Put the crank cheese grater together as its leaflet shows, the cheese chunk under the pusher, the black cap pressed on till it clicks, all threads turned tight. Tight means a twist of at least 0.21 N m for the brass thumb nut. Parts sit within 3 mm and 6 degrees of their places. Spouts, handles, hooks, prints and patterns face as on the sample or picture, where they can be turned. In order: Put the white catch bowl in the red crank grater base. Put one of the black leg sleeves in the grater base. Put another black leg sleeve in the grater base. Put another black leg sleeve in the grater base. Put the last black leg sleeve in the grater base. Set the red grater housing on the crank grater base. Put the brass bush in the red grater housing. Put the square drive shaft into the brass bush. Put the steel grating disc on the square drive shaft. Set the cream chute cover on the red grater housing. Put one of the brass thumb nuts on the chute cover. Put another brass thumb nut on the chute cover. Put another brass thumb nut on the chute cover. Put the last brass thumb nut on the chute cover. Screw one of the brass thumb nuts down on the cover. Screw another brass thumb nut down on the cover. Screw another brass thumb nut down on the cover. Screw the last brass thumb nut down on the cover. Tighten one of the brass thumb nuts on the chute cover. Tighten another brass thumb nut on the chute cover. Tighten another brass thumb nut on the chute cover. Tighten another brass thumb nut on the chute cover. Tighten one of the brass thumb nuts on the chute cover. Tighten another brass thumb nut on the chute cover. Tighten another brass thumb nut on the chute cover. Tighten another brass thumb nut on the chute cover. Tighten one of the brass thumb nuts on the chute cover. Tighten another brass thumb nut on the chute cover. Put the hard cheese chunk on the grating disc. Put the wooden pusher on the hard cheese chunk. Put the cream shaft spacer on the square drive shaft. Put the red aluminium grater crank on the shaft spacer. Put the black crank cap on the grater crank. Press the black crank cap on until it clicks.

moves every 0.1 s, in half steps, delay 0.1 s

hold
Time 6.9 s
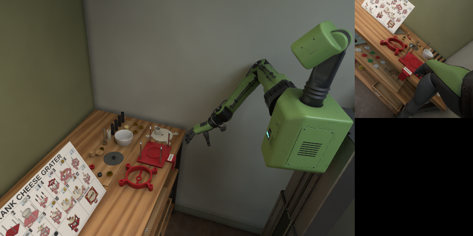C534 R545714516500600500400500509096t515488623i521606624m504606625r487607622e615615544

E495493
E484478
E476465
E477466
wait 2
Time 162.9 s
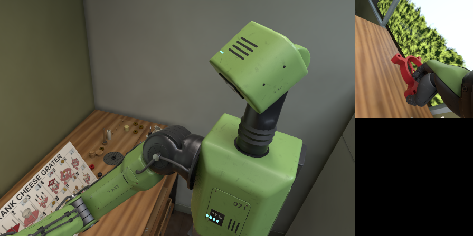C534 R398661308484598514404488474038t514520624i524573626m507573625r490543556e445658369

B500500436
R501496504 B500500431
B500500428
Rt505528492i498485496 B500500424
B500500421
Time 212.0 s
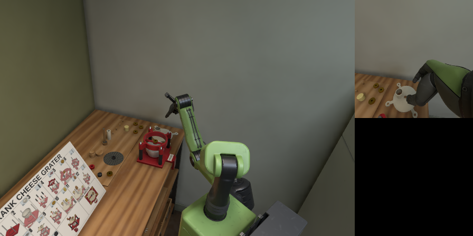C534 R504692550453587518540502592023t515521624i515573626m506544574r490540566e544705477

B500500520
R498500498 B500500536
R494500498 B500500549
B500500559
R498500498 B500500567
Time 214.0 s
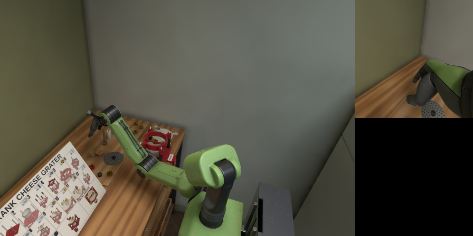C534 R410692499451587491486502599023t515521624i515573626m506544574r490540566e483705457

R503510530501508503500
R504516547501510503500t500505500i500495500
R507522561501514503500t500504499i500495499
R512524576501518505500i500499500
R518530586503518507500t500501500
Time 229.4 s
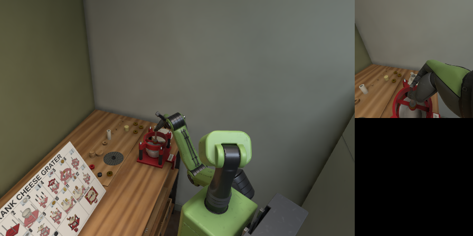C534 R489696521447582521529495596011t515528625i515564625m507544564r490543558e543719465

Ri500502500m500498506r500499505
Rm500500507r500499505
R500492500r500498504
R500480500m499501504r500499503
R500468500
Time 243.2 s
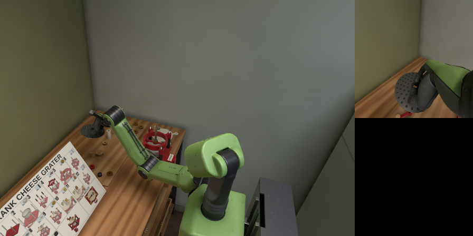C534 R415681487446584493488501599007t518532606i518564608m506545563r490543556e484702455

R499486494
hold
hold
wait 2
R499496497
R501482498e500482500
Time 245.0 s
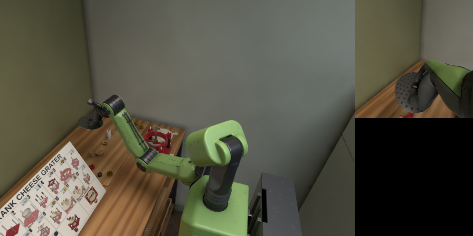C534 R415669486445583492488501599007t518532606i518564608m506545563r490543556e483692455

B500500469
R503498502 B500500455
B500500444
B500500435
B500500429
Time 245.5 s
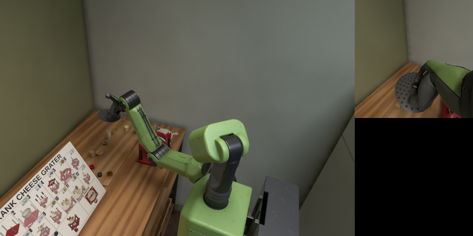C534 R439669507445584502505501600007t518532606i518564608m506545563r490543556e501691465

R502498501 B500500426
B500500426
B500500429
R500500498500500500500 B500500434
B500500443
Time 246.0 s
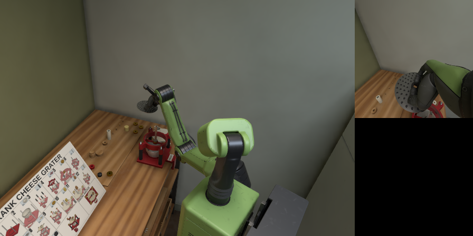C534 R482669531448584517531501595007t518532606i518564608m506545563r490543556e531691473

R498500498 B500500454
B500500468
B500500482
R496498498
hold
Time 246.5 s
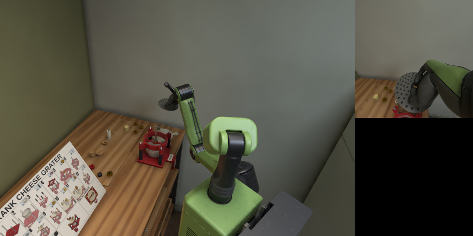C534 R501669537449583522541501591007t518532606i518564608m506545563r490543556e543691475

hold
hold
hold
R492508492500496498500
R480518481498490494500
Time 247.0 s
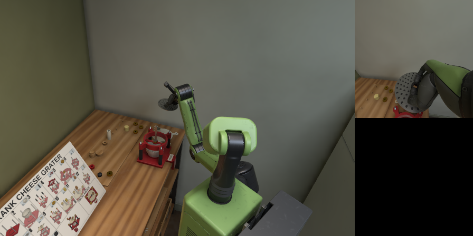C534 R499670536450584521540501592007t518532606i518564608m506545563r490543556e542692474

R471528469496484492500
R465536461496480490500t502512495
R461544451496476488500
R459550447496474486500
R465552455496478490500
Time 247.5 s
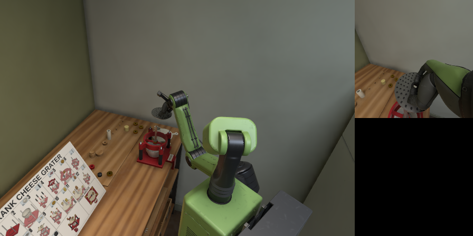C534 R491681525455589509522501598007t518532607i518564608m506545563r490543556e537699468

R477554467498486494500
R488546484498492496500
R496536494
R500520498
hold
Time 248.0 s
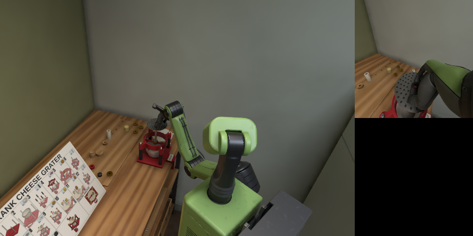C534 R488692520458591505515501599007t518532607i518564608m506545563r490543556e538706464

hold
R500498500
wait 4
R500498500
hold
hold
R498502500500498500500
R496504500500496498500
R496504500
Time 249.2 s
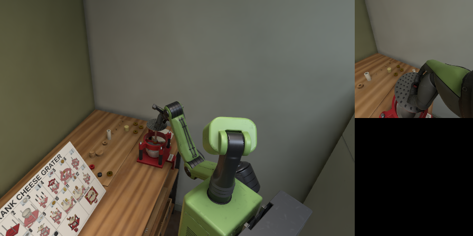C534 R487692521459591505514501599007t518532607i518564608m506545563r490543556e538707463

hold
hold
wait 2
R500504500
R500508500
R500510500
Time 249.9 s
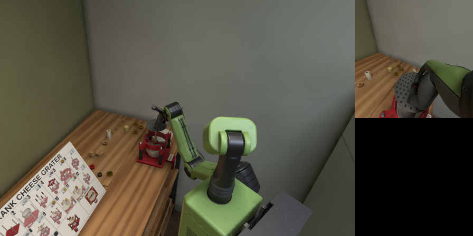C534 R487693521459591504513501599007t518532607i518564608m506545563r490543556e538707463

R500508498
R500506498
hold
R500498500
hold
hold
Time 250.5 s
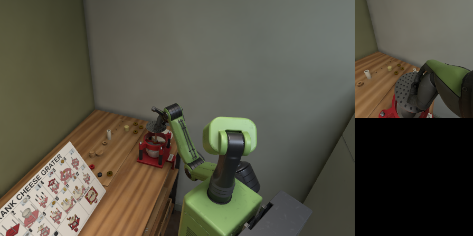C534 R487695521459591504513501599007t518532607i518564608m506545563r490543556e538708462

hold
R500508500
R500518500
R500530500
R500540500
R500548500
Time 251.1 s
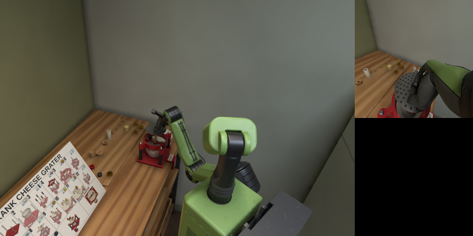C534 R487701521459591505513501599007t518532607i518564608m506545563r490543556e540712460

R500550500
R500550498
R500548498
R500544500
R500534500
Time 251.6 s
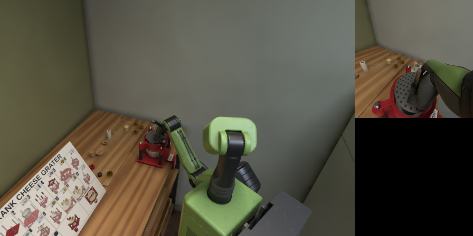C534 R487714521459591504513501599007t518532607i518564608m506545563r490543556e545718455

R500524500
R500514500
hold
hold
hold
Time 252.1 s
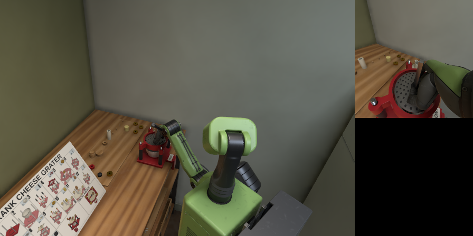C534 R487717521459591504513501599007t518532607i518564608m506545563r490543556e546720454

Rt501506497i501494498
Rt500501500i500499500
Rt500498500i500502500
Rt500496501i500503500
Rt500496500i500504499
Rt499492501i499506500m500499503r500499502
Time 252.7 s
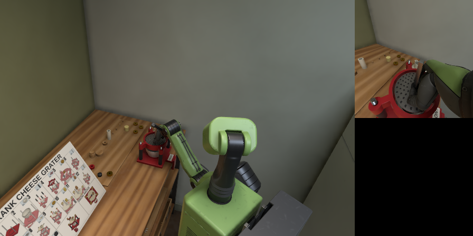C534 R487717521459591504513501599011t519530607i517567608m506545563r490543556e546720454

Rt499493501m500499506r500499505
Rt498495499m500500506r500499505
Rm500500506r500499506
Rm500500506r500499505
R502496498r500499504
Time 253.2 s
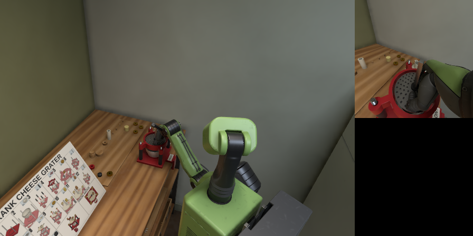C534 R487717521459591504513501599020t517522607i517572608m506544570r490541561e546720454

R504486498r500499503
R512474498500504500500
R524466499500508500500
R534458507504508498500
R539446521508506494500
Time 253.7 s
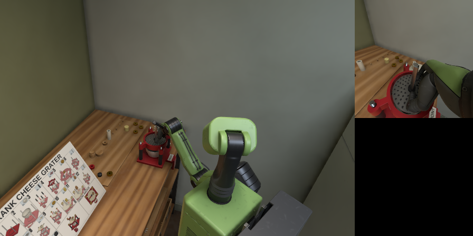C534 R491711521459591506517501599021t516522606i517572608m506544574r490540566e547718457

R543436537510506492500
R545428549512506490500
R547424553514504490500
R551422551514504490500
R553424545514504490500
